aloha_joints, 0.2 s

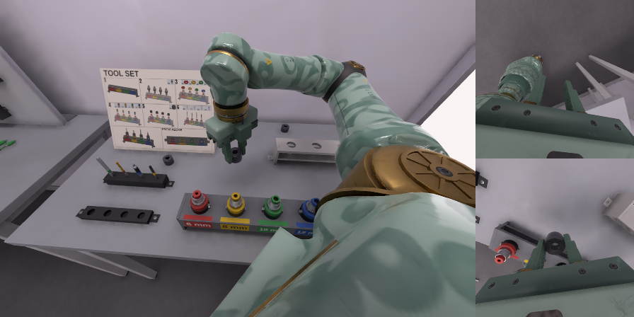R joints 101 65 -74 134 -128 133 27, 363 -268 1018, -1 -6 -100, -10 -99 6, 35. L joints 151 95 -114 133 -133 146 -110, 309 399 1052, 0 0 -100, 100 -6 0, 35. Torso joints 274. Base. Head -46 46. Camera 149 -58 1310, 49 -50 -72, -72 -70 0
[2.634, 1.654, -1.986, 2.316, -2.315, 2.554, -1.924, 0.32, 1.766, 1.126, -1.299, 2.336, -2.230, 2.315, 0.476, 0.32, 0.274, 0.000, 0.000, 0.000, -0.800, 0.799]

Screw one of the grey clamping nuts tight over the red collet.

[2.634, 1.654, -1.987, 2.316, -2.315, 2.553, -1.924, 0.32, 1.787, 1.099, -1.308, 2.354, -2.211, 2.303, 0.365, 0.23, 0.274, 0.000, 0.000, 0.000, -0.800, 0.799]
